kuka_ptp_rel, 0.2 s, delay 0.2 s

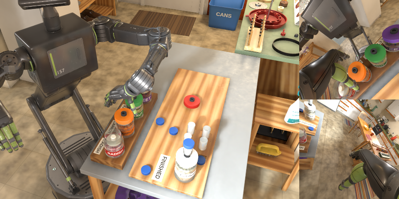R joints 53 83 -11 128 87 -98 39, 359 -353 281, 0 0 -100, 100 0 0, 96, tips 15 -12 123, 21 106 124, 4 106 125, -13 107 122, -28 104 102. L joints 99 20 -93 79 135 -101 -102, 406 53 179, -1 0 -100, 96 26 -1, 96, tips 15 12 123, 21 -99 126, 4 -103 125, -13 -102 122, -28 -101 104. Torso joints 377. Base. Camera 1112 -414 991, -56 48 -68, 65 76 0

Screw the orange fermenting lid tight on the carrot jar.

R: PTP_REL {A1 -0.28, A2 0.29, A3 0.11, A4 0.01, A5 0.12, A6 0.32, A7 -0.06}
L: PTP_REL {A1 1.91, A2 5.23, A3 -1.59, A4 6.08, A5 0.49, A6 10.03, A7 12.44}
L: GRIP(94.1)
L: SET_index({index_x -0.2, index_y 1.0, index_z 0.4})
L: SET_middle({middle_x 0.1, middle_y 1.2, middle_z 0.2})
